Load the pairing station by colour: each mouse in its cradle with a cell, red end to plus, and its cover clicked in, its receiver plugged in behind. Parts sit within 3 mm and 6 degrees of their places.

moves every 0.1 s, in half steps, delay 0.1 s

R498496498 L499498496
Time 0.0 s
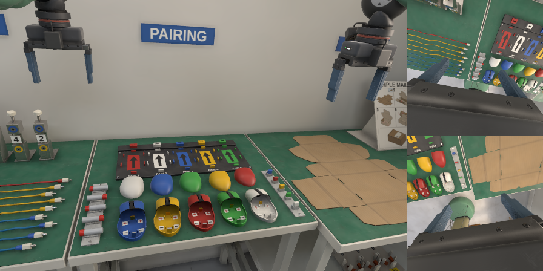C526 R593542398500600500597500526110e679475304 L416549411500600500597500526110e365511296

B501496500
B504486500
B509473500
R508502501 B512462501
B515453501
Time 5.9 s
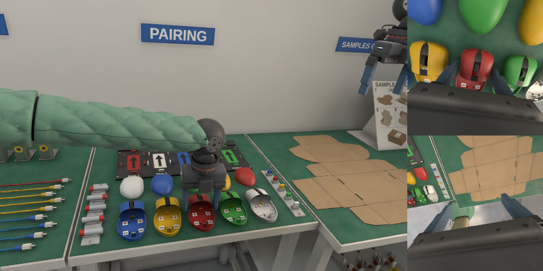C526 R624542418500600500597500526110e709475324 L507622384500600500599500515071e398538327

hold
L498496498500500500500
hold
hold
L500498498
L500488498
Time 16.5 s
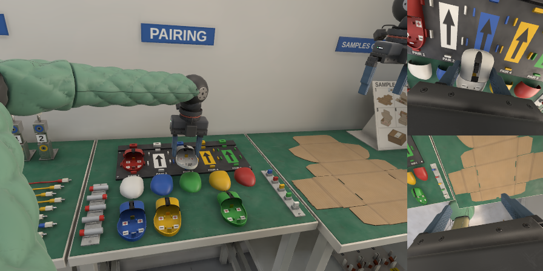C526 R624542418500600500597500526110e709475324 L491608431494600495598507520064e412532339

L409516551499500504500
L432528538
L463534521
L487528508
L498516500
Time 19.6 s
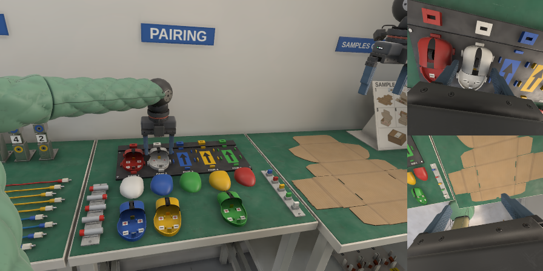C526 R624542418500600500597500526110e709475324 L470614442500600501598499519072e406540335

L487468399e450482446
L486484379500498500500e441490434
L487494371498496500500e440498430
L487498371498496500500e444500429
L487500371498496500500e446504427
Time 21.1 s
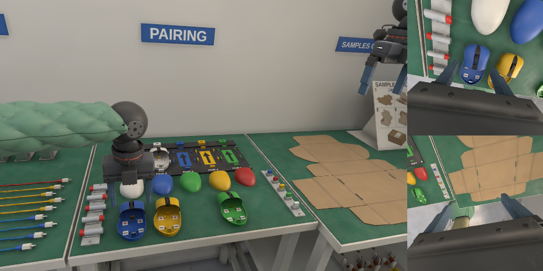C526 R624542418500600500597500526110e709476324 L464611374500600500597500525072e373536288

hold
L500510498
L500524498
L500540498
L500544498e502516512
L498540498
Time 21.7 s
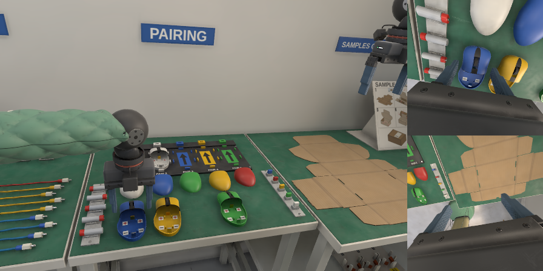C526 R624542418500600500597500526110e709476324 L464617374500600500597500525072e373539289

L500524498
L500512498
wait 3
L498496498500500500485
hold
hold
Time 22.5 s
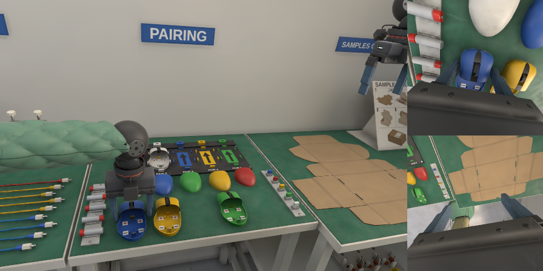C526 R624542418500600500597500526110e709475324 L464622374500600500597500525072e373540290

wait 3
L500498498500500500504
hold
L500488498
L498470498
L501452506500500500504
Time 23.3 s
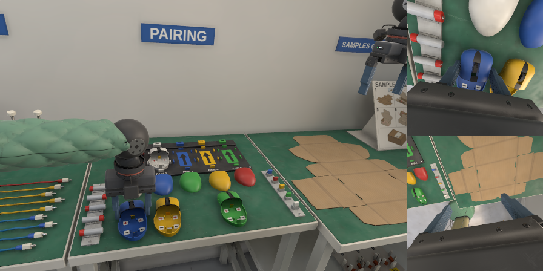C526 R624542418500600500597500526110e709475324 L464621374500600500597500525063e373540290

L510436526e516472527
L522440556e528470553
L535458590500502502500e549474588
L542480611497502504500
L546490624497502506500
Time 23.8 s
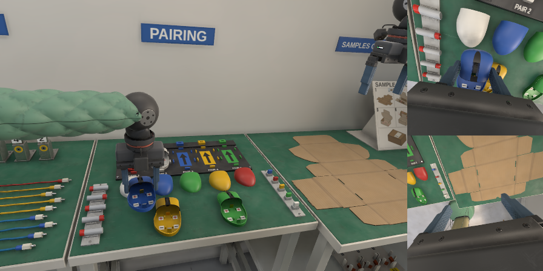C526 R624542418500600500597500526110e709475324 L469609388499600499597501524062e378534298

L546496622497502506500
L545496620499504504500e587498610
L545496620499504504500
L543496620499504506500
L545500620499502506500
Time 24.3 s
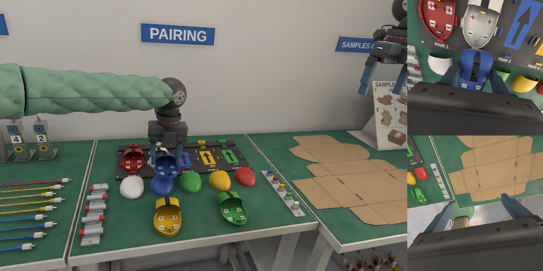C526 R624542418500600500597500526110e709475324 L479608416495600496597505522062e398532326

L543502620499502506500e607512593
L537510607e601518582
L532522586502502502500e589524568
L518532553502502502500e560536545
L507532523e536532528
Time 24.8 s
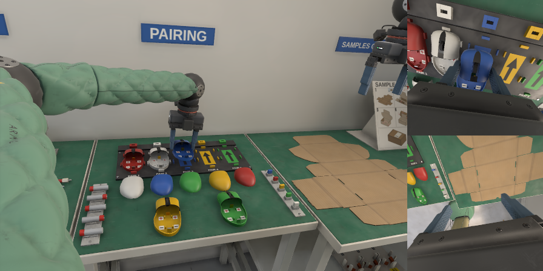C526 R624542418500600500597500526110e709475324 L491612446491599494597510520062e421535346

L497522506
L496512497
hold
hold
hold
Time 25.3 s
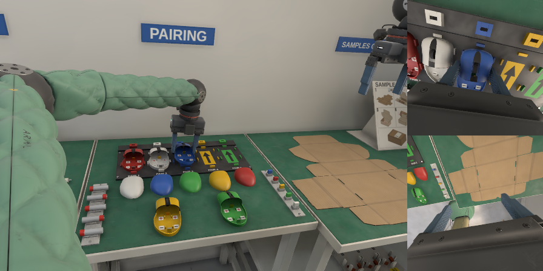C526 R624542418500600500597500526110e709475323 L491616448491599495598510520062e424538349

L498498498500504500500
L498498500500508502500
L498500500
L500502498
L498504498
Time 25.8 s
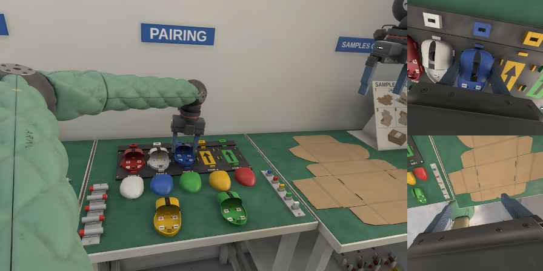C526 R624542418500600500597500526110e709475324 L491617449489599495598511516062e425538349

L498504498
L500502500
L504502503
L502502502505500495500
L498504498508500487500
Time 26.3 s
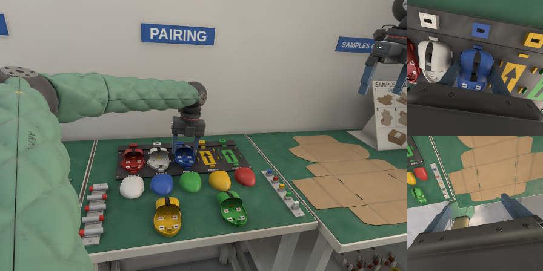C526 R624542418500600500597500526110e709475324 L492618449489599495598511516062e426539350

L499504496508502485500
L497504495508500489500
L499506496505500493500
hold
hold
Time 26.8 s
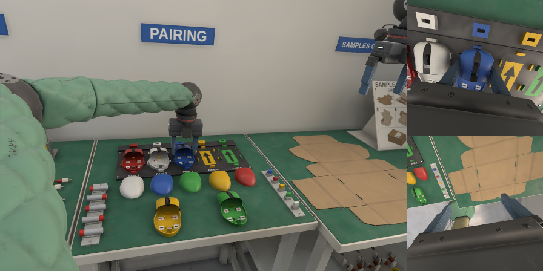C526 R624542418500600500597500526110e709475324 L492619449498600502599502516062e420541346

hold
L499498496
L499488496496500499500
L497482495491500509500e533490521
L499480494489500519500e548480529
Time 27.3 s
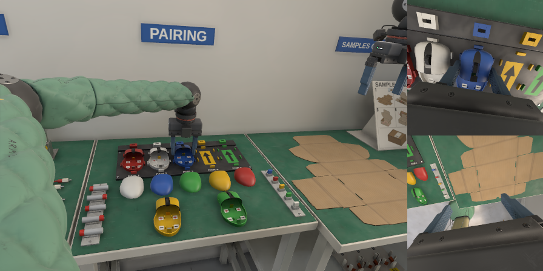C526 R624542418500600500597500526110e709475324 L491618449498600500599503516062e420542346

L501484494492500515500e543488527
hold
hold
hold
hold
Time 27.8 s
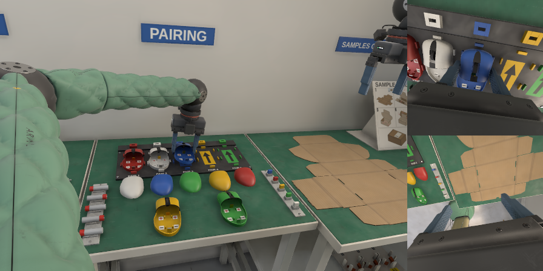C526 R624542418500600500597500526110e709475324 L491616449489599494598511516062e425537349

L498502498
L498506498
L498508500
L498506500
L500504500
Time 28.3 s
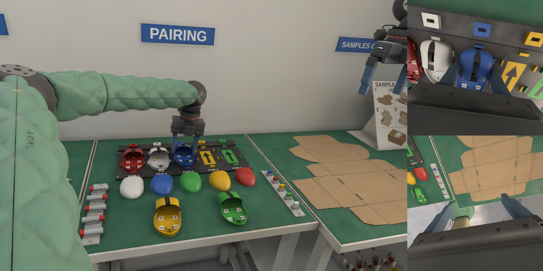C526 R624542418500600500597500526110e709475324 L491618449489599494598511516062e425538349

L502500502
L502500502505500495500
L500502498508500489500
L497504495510500487500
L497504495508500489500
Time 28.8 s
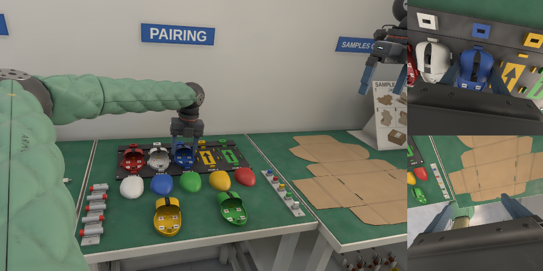C526 R624542418500600500597500526110e709475324 L492619449494600498599506516062e423540348

L497506495503498492500
hold
hold
hold
L499498496
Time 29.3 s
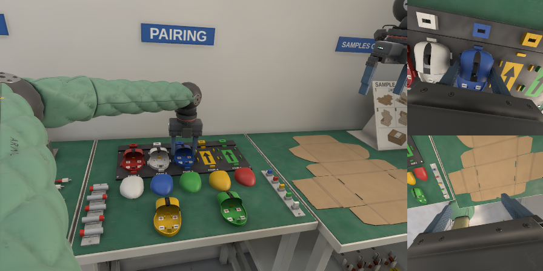C526 R624542418500600500597500526110e709475324 L492619449497600501599503517062e420541347

L497488495498500502500
L497482495493500509500
L497480493489500517500
L501484494492500515500e541488524
Le528494516
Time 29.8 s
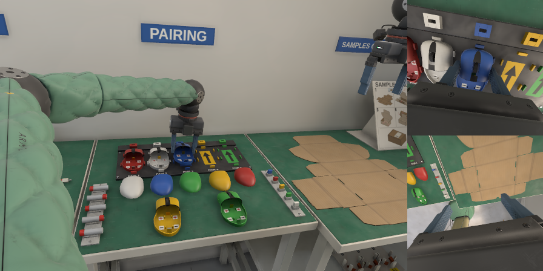C526 R624542418500600500597500526110e709475324 L491616449490599496598510516062e423539348

hold
hold
L496500499506500501500
L498504500512498504500
L500504498512498504500
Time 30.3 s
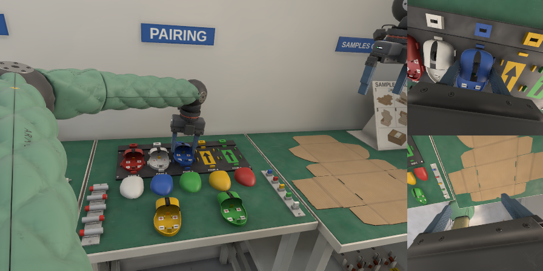C526 R624542418500600500597500526110e709475324 L491616449488599497598512517062e425537349

L500504498506500501500
L503504496
L503502496500500498500
L503502496499500492500
L498504498498500486500
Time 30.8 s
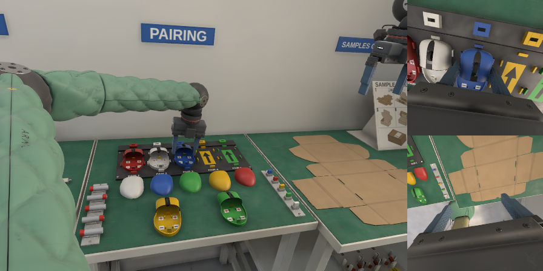C526 R624542418500600500597500526110e709475324 L492618449488599501598512518062e424537348

L496508497498500484500
L496506497500500488500
L496502497499500492500
hold
hold
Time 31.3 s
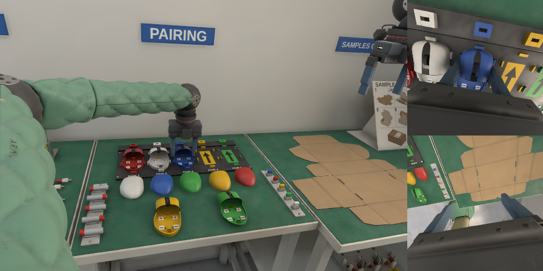C526 R624542418500600500597500526110e709475324 L491620449499600500598501517062e420542346

hold
L498500498500500500510
L498500498500500500509
hold
hold
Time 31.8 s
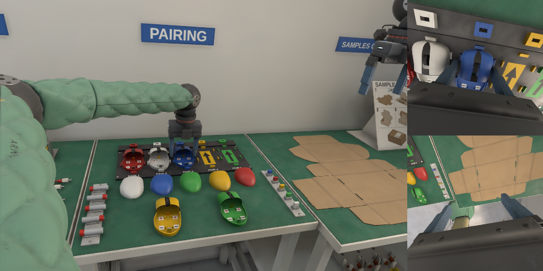C526 R624542418500600500597500526110e709475324 L491620449498600500598502517071e420542346

L500492498
L500478498
L499462494
L498450471e493478493
L494446445e473474478
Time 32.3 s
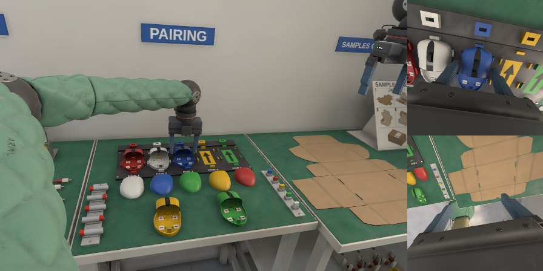C526 R624542418500600500597500526110e709475324 L491616448498600500598502517071e420541346

L491458414e455474463
L487476387e441486451
L487490373500502498500e436494444
L487496373e434500440
L489498371498502498500e442502443
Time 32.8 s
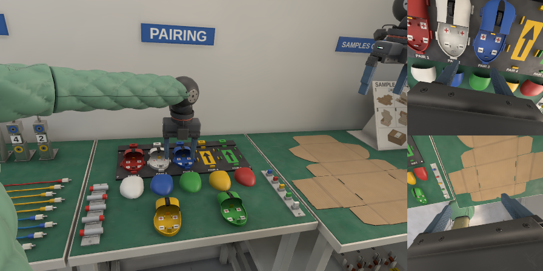C526 R624542418500600500597500526110e709475324 L489609423498600501599501517071e406533334

L490498375e446504443
L489500371498502498500e446504439
L487500371e449504438
L489500387e456508445
L491504401e468510457
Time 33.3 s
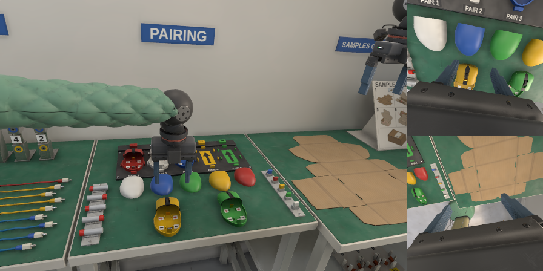C526 R624542418500600500597500526110e709475324 L487609392500600501599500515071e390532316

L494508432e480508473
L496510459
L497508481
hold
hold
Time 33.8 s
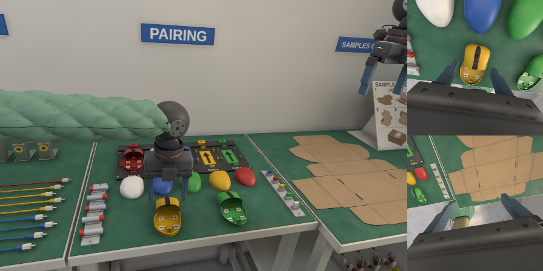C526 R624542418500600500597500526110e709475324 L486611379500600500599500515071e384533308

hold
L500508498
L502522498
L500538498
L500546498
L498540498
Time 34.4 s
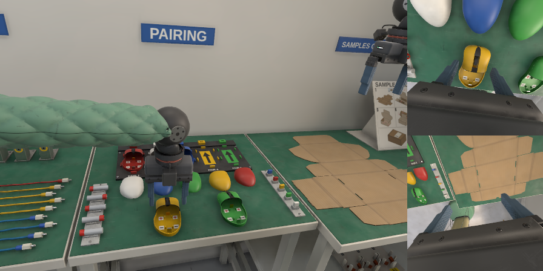C526 R624542418500600500597500526110e709475324 L486616379500600500599500515071e384536309

L498524498
L498510498
hold
hold
hold
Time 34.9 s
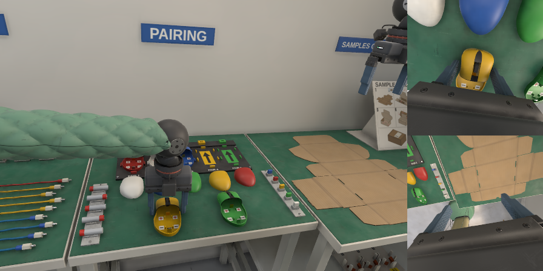C526 R624542418500600500597500526110e709475324 L486622379500600500599500515071e384539310

L498498498500500500485
hold
hold
hold
hold
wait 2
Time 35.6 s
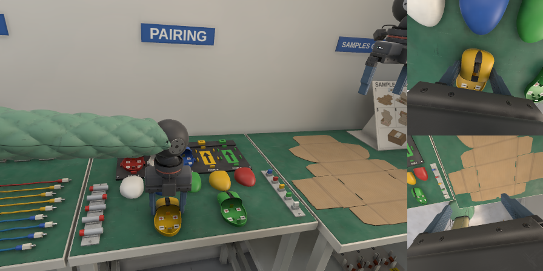C526 R624542418500600500597500526110e709475324 L486622379500600500599500515064e384539310

hold
L500488498500500498504
L500470498500500498505e502484500
L503450507
L509434524
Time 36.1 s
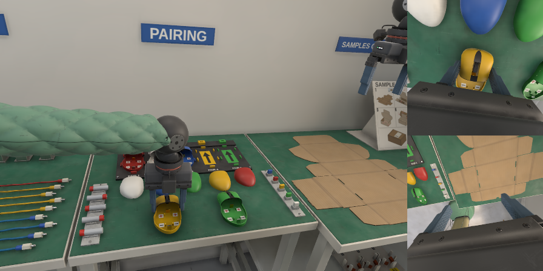C526 R624542418500600500597500526110e709475324 L486618379500600500599500515062e384538309

L518440553500500502500
L531460588499500504500
L540480613497498504500e577492594
L543492620497498504500e585492596
L544494622499498506500
